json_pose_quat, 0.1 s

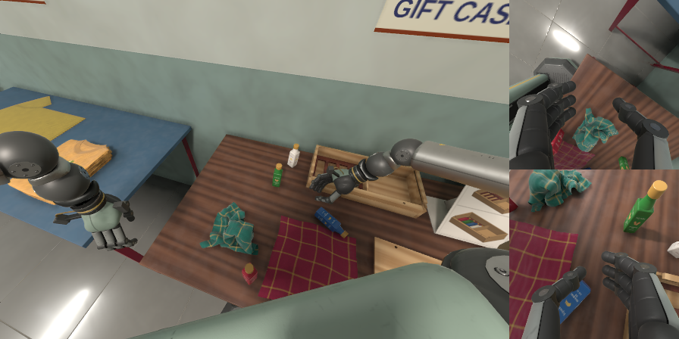R 458 -339 927, 19 57 -80, 97 -25 6, 23, tips 0 -21 145, 23 20 147, 0 20 147, -23 20 147. L 410 301 1015, -1 0 -100, 100 -1 -1, 56, tips 0 38 145, 23 -36 146, 0 -36 146, -23 -36 146. Base. Head -12 50. Camera 130 -16 1534, 63 -13 -77, -21 -98 0
{"right": {"position": [0.458, -0.339, 0.927], "rotation": [0.170, -0.744, -0.589, -0.264], "gripper": 0.023, "thumb": [0.000, -0.021, 0.145], "index": [0.023, 0.020, 0.147], "middle": [0.000, 0.020, 0.147], "ring": [-0.023, 0.020, 0.147]}, "left": {"position": [0.410, 0.301, 1.015], "rotation": [0.003, -0.711, -0.703, 0.001], "gripper": 0.056, "thumb": [0.000, 0.038, 0.145], "index": [0.023, -0.036, 0.146], "middle": [0.000, -0.036, 0.146], "ring": [-0.023, -0.036, 0.146]}, "base": [0.000, 0.000, 0.000], "head": [-0.210, 0.871]}

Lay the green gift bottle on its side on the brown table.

{"right": {"position": [0.462, -0.334, 0.929], "rotation": [0.127, -0.722, -0.631, -0.253], "gripper": 0.029, "thumb": [0.000, -0.025, 0.145], "index": [0.023, 0.024, 0.147], "middle": [0.000, 0.024, 0.147], "ring": [-0.023, 0.024, 0.147]}, "left": {"position": [0.409, 0.300, 1.015], "rotation": [0.004, -0.711, -0.704, 0.001], "gripper": 0.055}}
